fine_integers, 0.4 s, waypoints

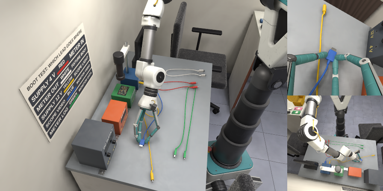R 552 66 811, 31 56 -77, 88 -48 0, 10, tips 0 -27 198, 6 1 200, -1 1 199. Base. Camera 624 592 1635, -12 -69 -71, -99 16 0
55199,6608,81105,-22949,-13578,-8364,1002,0,-2664,19773,559,150,20027,-110,143,19851,0,0,0

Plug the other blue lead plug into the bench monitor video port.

53737,3403,87489,-22626,-11529,-8504,3229,0,-696,19216,-2653,-1493,18309,2584,-1510,18341,5,4,-1
